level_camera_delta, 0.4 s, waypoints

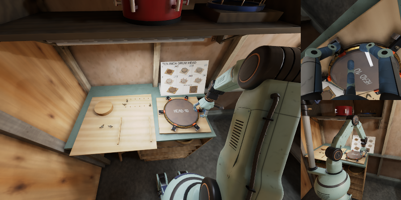R 379 640 419, 0 100 0, -88 0 -47, 48, tips 0 -36 148, 27 15 147, -26 15 146. Base. Head -5 50. Camera 708, 0 77 64, 100 0 0

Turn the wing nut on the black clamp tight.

R475500509500500500497t500506498i500500499m500500500 B500500500 E500500
